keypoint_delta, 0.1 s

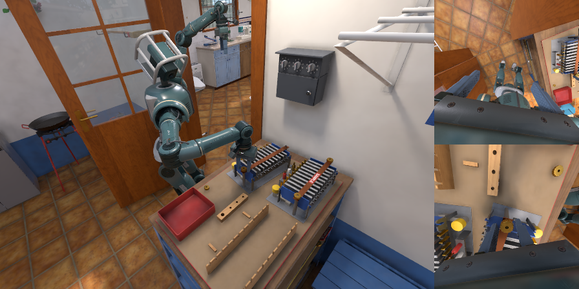R 67 642 719, -1 100 1, -90 -1 44, 36. L 19 235 1316, 0 100 0, 14 0 -99, 110. Base. Camera 1683, -5 57 82, 100 9 0

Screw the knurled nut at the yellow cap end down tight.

R500500500506500526494501474 L500500500 B500500500
